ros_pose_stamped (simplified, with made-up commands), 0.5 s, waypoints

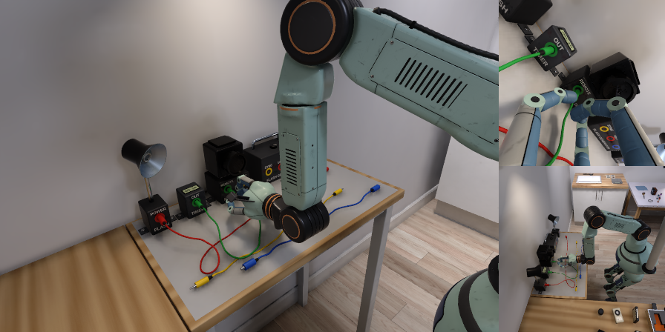R 551 130 73, 98 0 -19, 9 -86 50, 17, tips 0 -17 140, -7 -4 119, -21 12 147. Base. Camera -32 488 494, 73 -51 -46, -60 -80 -6
pose: {position: {x: 0.5513, y: 0.1297, z: 0.0734}, orientation: {x: 0.744, y: 0.202, z: 0.615, w: 0.167}}
gripper: {position: 0.0170}
thumb: {thumb_x: 0.0000, thumb_y: -0.0170, thumb_z: 0.1401}
index: {index_x: -0.0068, index_y: -0.0041, index_z: 0.1188}
middle: {middle_x: -0.0215, middle_y: 0.0122, middle_z: 0.1470}
base: {forward: 0.0000, left: 0.0000, turn_left: 0.000}

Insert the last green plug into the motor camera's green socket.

gripper: {position: 0.0220}
thumb: {thumb_x: 0.0000, thumb_y: -0.0168, thumb_z: 0.1401}
index: {index_x: 0.0142, index_y: 0.0079, index_z: 0.1396}
middle: {middle_x: -0.0213, middle_y: 0.0122, middle_z: 0.1470}
